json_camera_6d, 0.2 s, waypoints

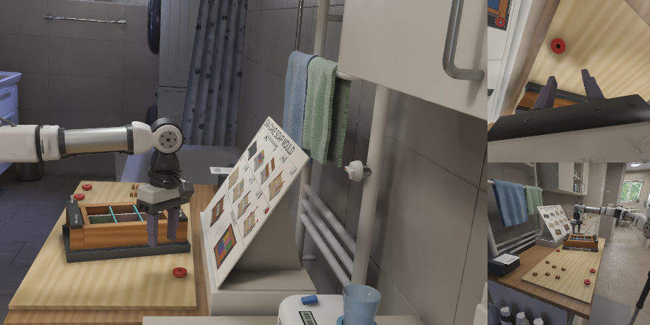R -175 161 1174, -8 96 26, -62 16 -77, 45. Camera 552, 7 -97 -25
{"arm": {"position": [-0.175, 0.161, 1.174], "rotation": [0.783, 0.216, -0.583, -0.617, 0.156, -0.771], "gripper": 0.045}}

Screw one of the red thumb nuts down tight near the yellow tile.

{"arm": {"position": [-0.145, 0.188, 1.167], "rotation": [0.829, 0.195, -0.524, -0.555, 0.171, -0.814], "gripper": 0.045}}
